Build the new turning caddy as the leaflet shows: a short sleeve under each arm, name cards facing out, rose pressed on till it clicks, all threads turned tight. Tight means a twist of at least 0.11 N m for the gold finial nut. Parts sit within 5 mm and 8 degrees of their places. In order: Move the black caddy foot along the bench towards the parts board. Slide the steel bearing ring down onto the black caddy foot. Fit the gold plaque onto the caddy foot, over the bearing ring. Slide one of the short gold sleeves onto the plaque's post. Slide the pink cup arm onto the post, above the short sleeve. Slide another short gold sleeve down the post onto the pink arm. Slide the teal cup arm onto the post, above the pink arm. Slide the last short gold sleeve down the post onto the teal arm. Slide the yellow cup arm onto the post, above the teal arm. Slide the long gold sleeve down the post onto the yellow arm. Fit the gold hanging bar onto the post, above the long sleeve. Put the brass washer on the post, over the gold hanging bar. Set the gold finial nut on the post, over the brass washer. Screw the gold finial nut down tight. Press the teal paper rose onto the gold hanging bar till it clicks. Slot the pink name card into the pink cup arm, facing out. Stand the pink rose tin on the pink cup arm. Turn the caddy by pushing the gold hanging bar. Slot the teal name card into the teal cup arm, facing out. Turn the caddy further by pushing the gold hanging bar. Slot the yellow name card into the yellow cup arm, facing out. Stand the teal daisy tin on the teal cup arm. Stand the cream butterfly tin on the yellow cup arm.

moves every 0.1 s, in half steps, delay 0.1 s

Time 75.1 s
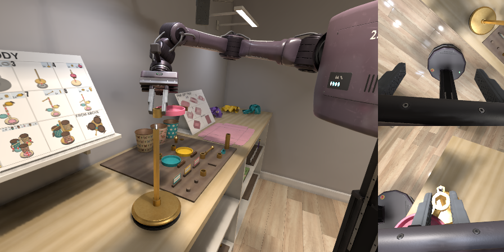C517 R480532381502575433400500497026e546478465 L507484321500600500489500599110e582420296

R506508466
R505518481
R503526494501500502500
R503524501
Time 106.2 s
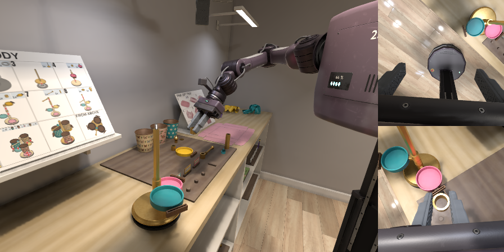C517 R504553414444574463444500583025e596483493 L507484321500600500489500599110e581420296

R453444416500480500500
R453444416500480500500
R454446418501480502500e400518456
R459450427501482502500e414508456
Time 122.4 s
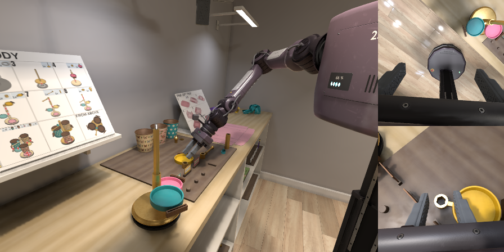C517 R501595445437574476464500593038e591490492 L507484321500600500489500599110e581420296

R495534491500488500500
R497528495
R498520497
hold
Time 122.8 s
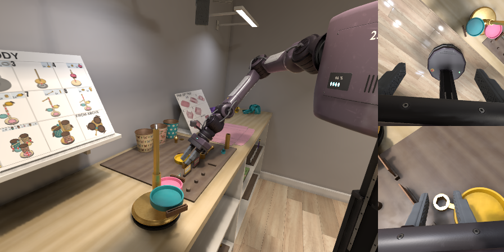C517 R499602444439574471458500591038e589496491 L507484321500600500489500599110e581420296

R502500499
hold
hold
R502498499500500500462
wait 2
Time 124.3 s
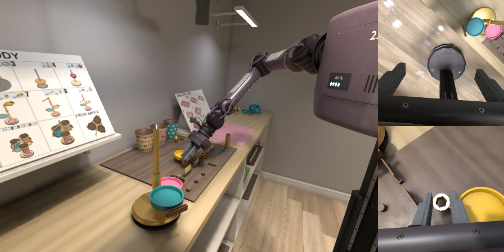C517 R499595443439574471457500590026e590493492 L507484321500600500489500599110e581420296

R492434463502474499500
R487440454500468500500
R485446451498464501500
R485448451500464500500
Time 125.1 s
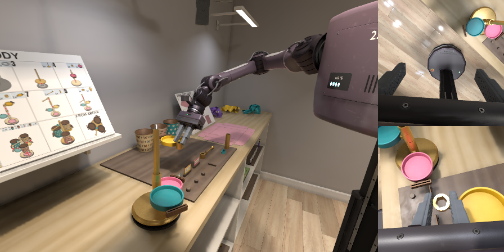C517 R494572426459574447421500562026e587492491 L507484321500600500489500599110e581420296

R488448452500464500500
R488450452500464500500
R488448452500464500500e434516471
R489448453501464502500e431512466
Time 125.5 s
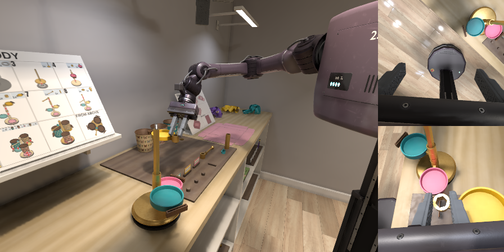C517 R490559414477574436406501534026e577498487 L507484321500600500489500599110e581420296

R489448453501464502500e427510459
R492450451500464500500e424498454
R491448452500464500500e422478450
R492448454500464500500e425464447
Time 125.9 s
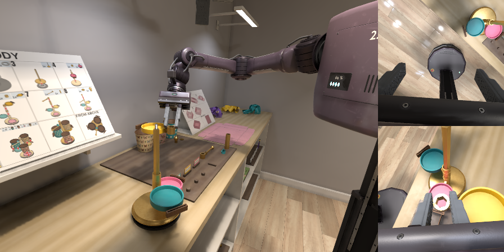C517 R487548404496574432400500507026e562499479 L507484321500600500489500599110e581420296

R490448455502466499500e425450440
R490448455501466502500e429440435
R491450457501464502500e435432425 Le494502506
R494456462500468500500e445428421
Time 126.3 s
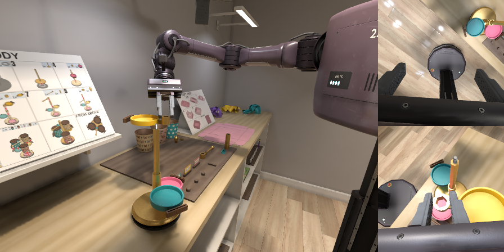C517 R484536394514574434402500479026e547488467 L507483321500600500489500599110e581420295

R493460469500476500500e459432427
R497470479501484502500e474448443
R502484487501490502500e483470459
R503492494e488486472
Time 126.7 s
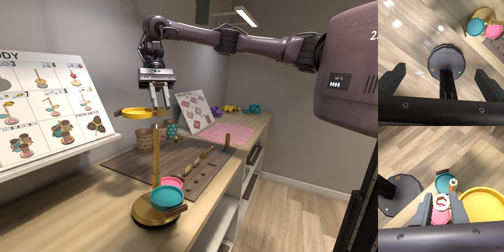C517 R482530389525574438407500464026e538474454 L507484321500600500489500599110e582420296

Re493494483
hold
hold
hold
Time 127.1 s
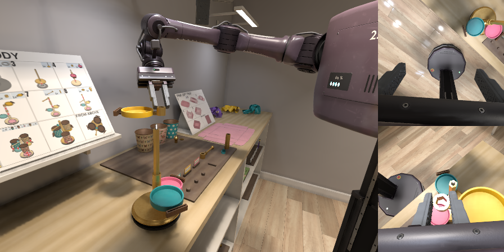C517 R482529388526574438408500462026e538472451 L507484321500600500489500599110e582420296

hold
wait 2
R508500498
hold
hold
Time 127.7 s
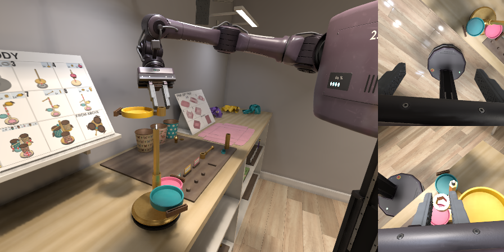C517 R482529388526574438407500462026e538473452 L507484321500600500489500599110e582420296

hold
R505498488
R502498476e492490479
R500500461501498502500e489490474
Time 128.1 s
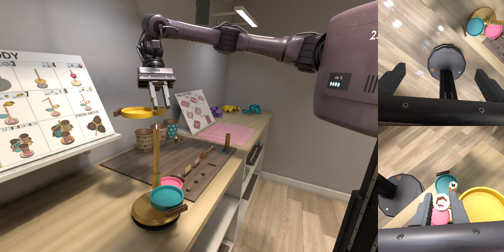C517 R482529387526574438407500462026e538473452 L507484321500600500489500599110e582420296

R498500450e487492470
R497500448501502502500e489492469
R497502455501502502500e490496476
R501516474e494496482
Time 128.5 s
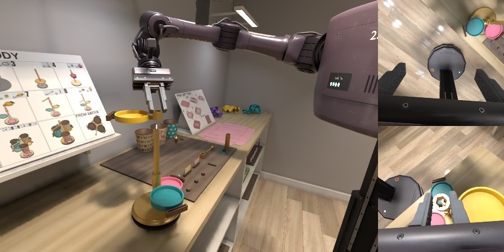C517 R481530376525575439408500462026e536471447 L507484321500600500489500599110e582420296

R504526491e497502490
R504526500e497508495
R503522501e497506495
R503514501
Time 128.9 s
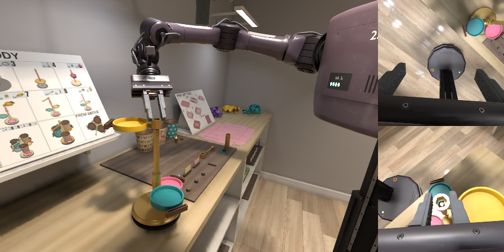C517 R481534374525575439408500462026e536471447 L507484321500600500489500599110e582420296

R503508498
hold
hold
hold
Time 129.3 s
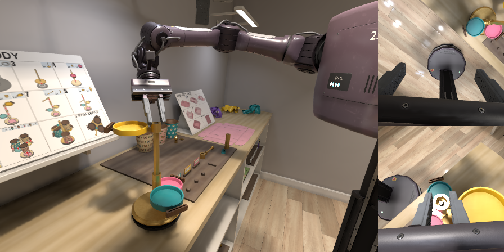C517 R481537374525575439407500462026e536472447 L507484321500600500489500599110e582420296

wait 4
R503506498
R503518498
R503538498
R503556498
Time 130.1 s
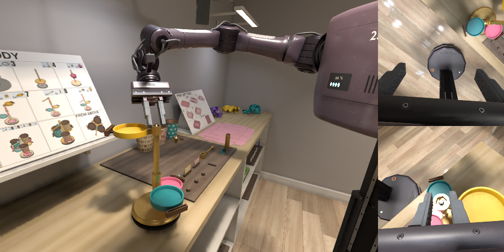C517 R481540374525575439408500462026e536473447 L507484321500600500489500599110e582420296

R503570498
R504578500
R504578500
R503570498
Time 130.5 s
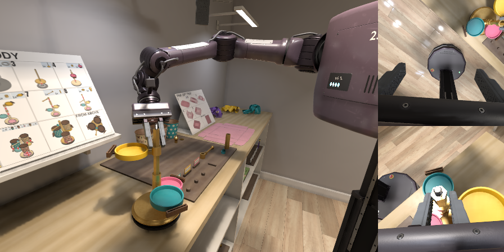C517 R481554374525575439408500462026e534480446 L507484321500600500489500599110e582420296

R503556498
R504538500
R504526500
R503518498
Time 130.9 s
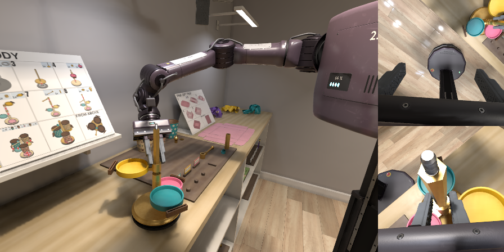C517 R481568374525575439408500462026e533487444 L507484321500600500489500599110e582420296

R503508498
hold
hold
R504498500500500500512
hold
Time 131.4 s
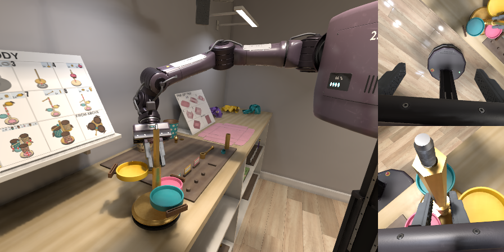C517 R481570374525575439408500462026e533488444 L507484321500600500489500599110e582420296

hold
hold
hold
hold
R502498503
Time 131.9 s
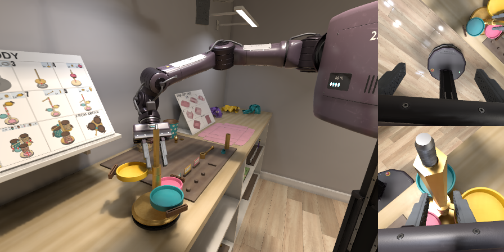C517 R481570374525575439408500462038e533488444 L507484321500600500489500599110e582420296

R501496513
R500492532
R502488555
R502486575
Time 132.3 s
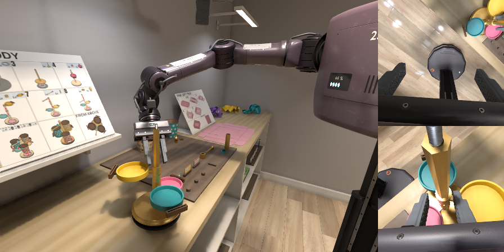C517 R480569380525575439408500462038e534487445 L507484321500600500489500599110e582420296

R502484591500502500500
R509488599500506500500
R521492599500510500500
R536498593500514500500
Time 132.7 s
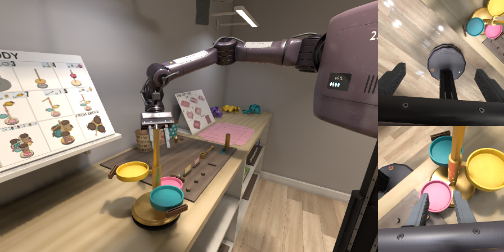C517 R481567401523575438406500465038e538483454 L507484321500600500489500599110e582420296

R549502587500518500500
R557506582500522500500
R562510577500524500500
R563512576500524500500
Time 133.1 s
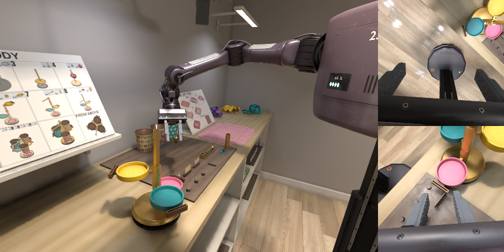C517 R492568420513575435402499480038e553483473 L507484321500600500489500599110e582420296

R563512576502524499500
R565512575502526499500
R565512575499526498500
R565512575499526498500
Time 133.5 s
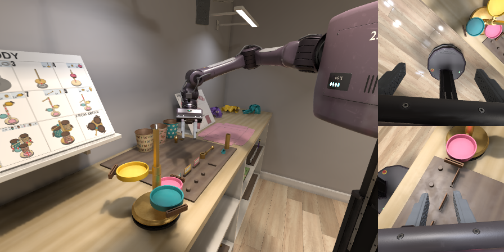C517 R506571438500575434400500500038e574486487 L507484321500600500489500599110e581420296

R563512576500526500500
R563512576500524500500
R563512576500524500500
R563512576500526500500
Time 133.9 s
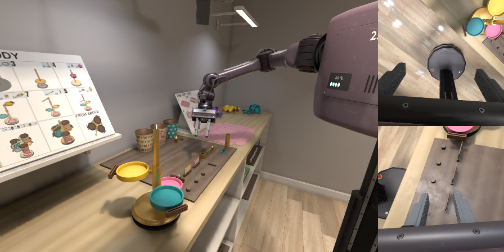C517 R518574453488574434402500517038e596488493 L507484321500600500489500599110e581420296

R566512577500526500500
R566512577500524500500
R564512578500522500500
R564514578500518500500
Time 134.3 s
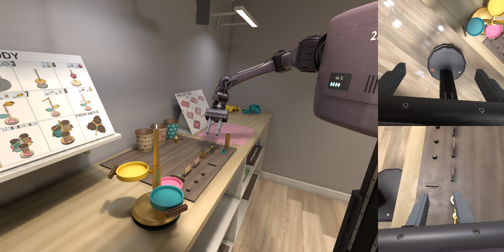C517 R534577474474574438408500538038e614488492 L507484321500600500489500599110e581420296

R565514575500514500500e520470495
R567514574500510500500e502454499
R567514574e488462503
R562514570502502499500e478474501
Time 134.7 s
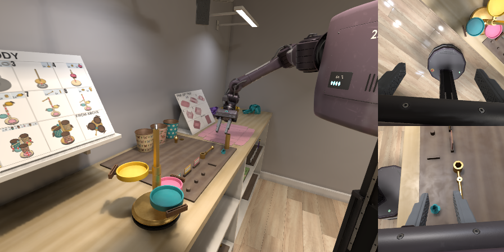C517 R548581491468574441412500547038e621482491 L507484321500600500489500599110e581420296

R554512561e476480502
R542508545500500500500e480484505
R530504527e482498501
R516502511e489500502
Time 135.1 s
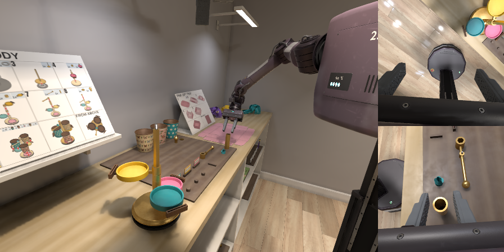C517 R559583504468574441412500548038e617477492 L507484321500600500489500599110e581420296

R506500503
hold
hold
hold
hold
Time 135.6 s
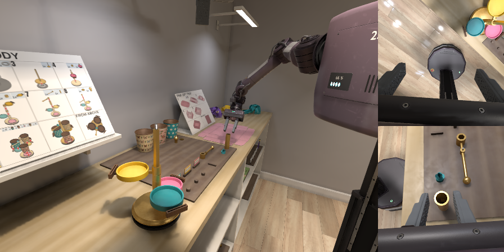C517 R560584505468574441412500548038e616477492 L507484321500600500489500599110e581420296

hold
R501498497
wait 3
R500506496
R499518494
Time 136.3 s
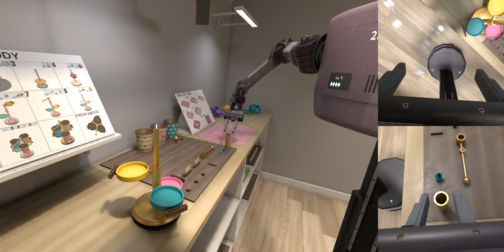C517 R560584505468574441412500548038e616477492 L507484321500600500489500599110e581420296

R498530489
R497536488e480514505
R498530492e477510504
R500520493e485512502
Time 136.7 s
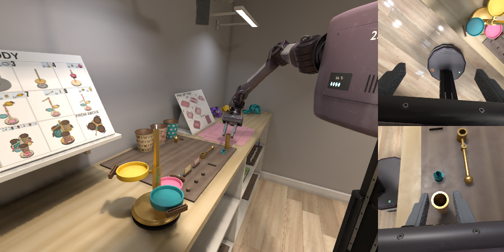C517 R558591503468574441412500547038e613480492 L507484321500600500489500599110e581420296

R500510496e495508503
Re497504502
R503498498
hold
R503498498500500500462
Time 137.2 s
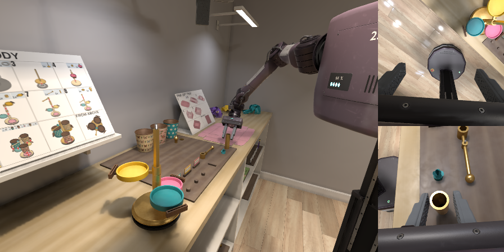C517 R558593502468574441412500548038e611481493 L507484321500600500489500599110e581420296

hold
hold
hold
hold
hold
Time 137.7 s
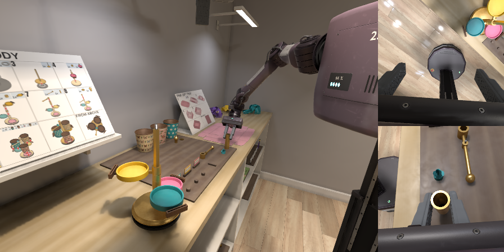C517 R558594502468574441412500548025e611481493 L507484321500600500489500599110e581420296

R502496499
R502486499
R501474497
R500454493e507464496
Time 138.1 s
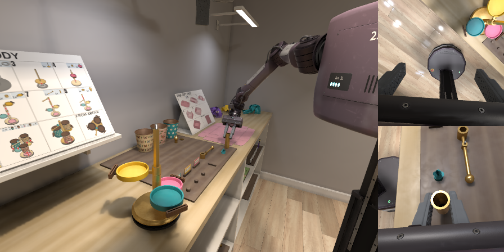C517 R558592503468574441412500548025e612480493 L507484321500600500489500599110e581420296

R497436488e517454493
R485432470e524458490
R470436448e523464489
R461442433
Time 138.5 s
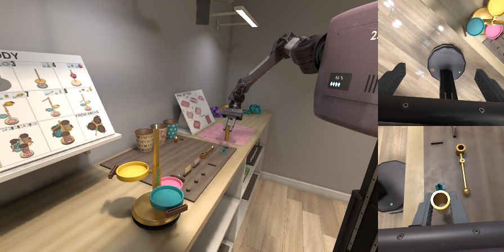C517 R556580499468574441412500548025e616471491 L507484321500600500489500599110e581420296

R454446425500498500500
R452446422
R455448422
R455446422
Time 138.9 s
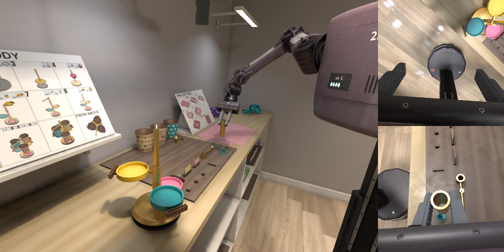C517 R546568484469575441412500547025e621465488 L507484321500600500489500599110e581420297

R455446422498498501500e507506500
R453448423
R452448422
R452448422
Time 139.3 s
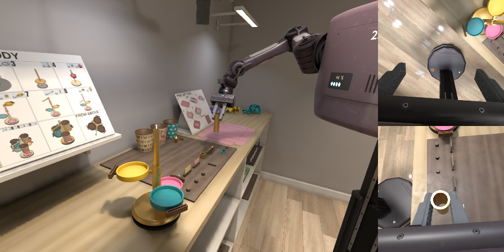C517 R535557467469574441411500546025e623465487 L507484321500600500489500599110e581420296

R452446422500498500500
R454446421
R455448422
R455448422498498501500e459534517
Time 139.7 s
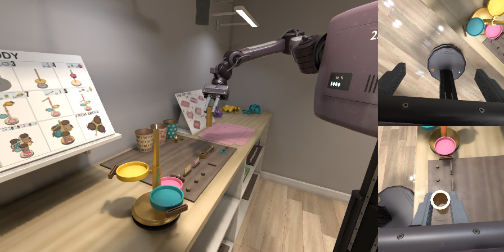C517 R523544447470575441411500545025e620468489 L507484321500600500489500599110e581420296

R455446422
R454446421
R454448421
R454448421
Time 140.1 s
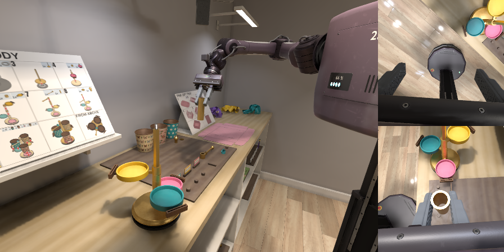C517 R512532430470574440411500545025e609475492 L507484321500600500489500599110e581420296

R452448422501498502500
R452454419
R451460417e384550473
R449472414e384536461
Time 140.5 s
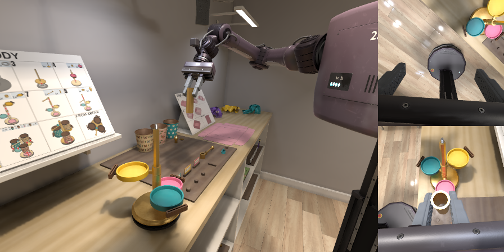C517 R501522412471574440410500544025e587486491 L507484321500600500489500599110e581420296

R449482414
R456492421
R466500434
R478502455
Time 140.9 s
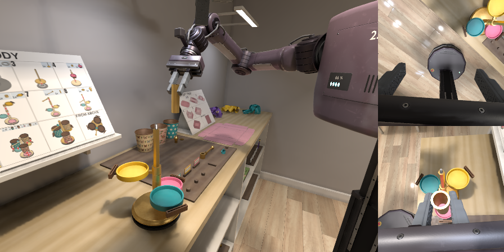C517 R489519395471575440410500544025e565493482 L507484321500600500489500599110e581420296

R488502475e473498481
R496500489e489494493
hold
hold
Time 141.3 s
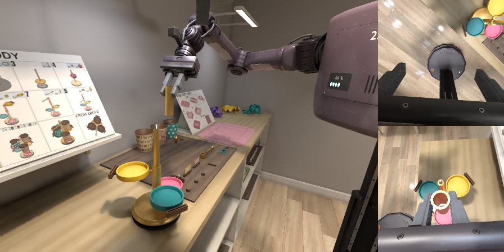C517 R486520390470574440410500544025e559493478 L507484321500600500489500599110e581420296

hold
hold
R499498487
R492498475
